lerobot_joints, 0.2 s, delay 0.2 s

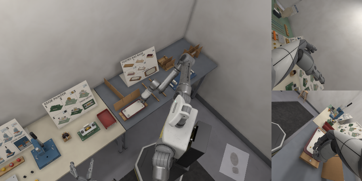R joints 34 93 -87 132 34 -11 13, 390 -339 84, 7 -2 -100, 44 90 1, 13, tips 16 35 134, 26 63 136, 7 66 135, -11 47 60. L joints -20 56 29 134 64 -18 103, 508 451 488, 57 -81 17, -82 -57 2, 104, tips 9 10 133, 25 -112 135, 7 -113 135, -11 -113 131. Torso joints 806. Base. Camera 146 596 1735, 19 -51 -84, -91 -41 4
{"right_j1.pos": 34.0, "right_j2.pos": 93.5, "right_j3.pos": -87.4, "right_j4.pos": 132.3, "right_j5.pos": 34.0, "right_j6.pos": -10.6, "right_j7.pos": 12.6, "right_grip.pos": 12, "right_thumb_x.pos": 16.0, "right_thumb_y.pos": 35.4, "right_thumb_z.pos": 134.3, "right_index_x.pos": 25.7, "right_index_y.pos": 62.7, "right_index_z.pos": 135.6, "right_middle_x.pos": 6.8, "right_middle_y.pos": 66.1, "right_middle_z.pos": 135.3, "right_ring_x.pos": -10.7, "right_ring_y.pos": 46.8, "right_ring_z.pos": 60.2, "left_j1.pos": -20.3, "left_j2.pos": 56.1, "left_j3.pos": 29.0, "left_j4.pos": 134.0, "left_j5.pos": 64.0, "left_j6.pos": -17.8, "left_j7.pos": 102.9, "left_grip.pos": 100, "left_thumb_x.pos": 8.8, "left_thumb_y.pos": 9.9, "left_thumb_z.pos": 133.1, "left_index_x.pos": 24.9, "left_index_y.pos": -112.5, "left_index_z.pos": 134.8, "left_middle_x.pos": 6.5, "left_middle_y.pos": -112.5, "left_middle_z.pos": 135.3, "left_ring_x.pos": -11.4, "left_ring_y.pos": -113.1, "left_ring_z.pos": 131.3, "t1.pos": 806.3, "forward.pos": 0.0, "left.pos": 0.0, "turn_left.pos": 0.0}

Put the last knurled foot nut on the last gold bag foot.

{"right_j1.pos": 54.3, "right_j2.pos": 88.2, "right_j3.pos": -104.8, "right_j4.pos": 132.8, "right_j5.pos": 56.3, "right_j6.pos": -11.9, "right_j7.pos": -6.7, "right_grip.pos": 0, "right_thumb_x.pos": 15.1, "right_thumb_y.pos": 46.4, "right_thumb_z.pos": 131.2, "right_index_x.pos": 24.8, "right_index_y.pos": 57.2, "right_index_z.pos": 133.5, "right_middle_x.pos": 6.6, "right_middle_y.pos": 60.3, "right_middle_z.pos": 133.2, "right_ring_x.pos": -10.7, "right_ring_y.pos": 46.2, "right_ring_z.pos": 60.6, "left_j1.pos": -20.5, "left_j2.pos": 56.1, "left_j3.pos": 29.1, "left_j4.pos": 134.1, "left_j5.pos": 64.1, "left_j6.pos": -17.7, "left_j7.pos": 102.8, "left_grip.pos": 100, "left_thumb_x.pos": 8.8, "left_thumb_y.pos": 9.9, "left_thumb_z.pos": 133.1, "left_index_x.pos": 24.9, "left_index_y.pos": -112.5, "left_index_z.pos": 134.8, "left_middle_x.pos": 6.5, "left_middle_y.pos": -112.5, "left_middle_z.pos": 135.3, "left_ring_x.pos": -11.4, "left_ring_y.pos": -113.1, "left_ring_z.pos": 131.3, "t1.pos": 806.5, "forward.pos": 0.0, "left.pos": 0.0, "turn_left.pos": 0.0}
